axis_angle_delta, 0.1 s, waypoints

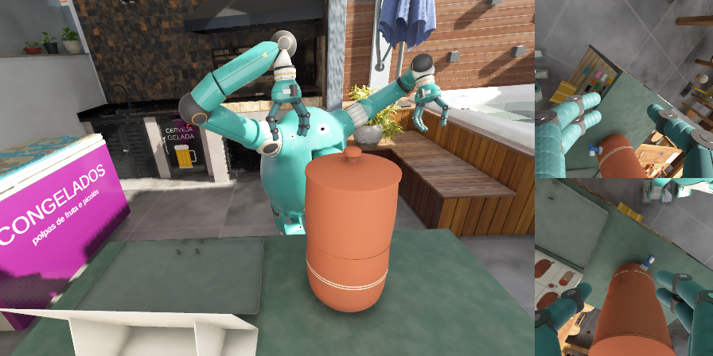R 267 -277 412, 15 -7 -99, 1 100 -7, 75, tips 0 -47 146, 12 45 147, -12 46 147. L 364 300 336, 45 -17 -88, 90 8 44, 53, tips 0 36 146, 12 -35 147, -12 -34 146. Base. Camera 892 -699 639, -79 42 -44, 51 86 -8

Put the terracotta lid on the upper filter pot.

done
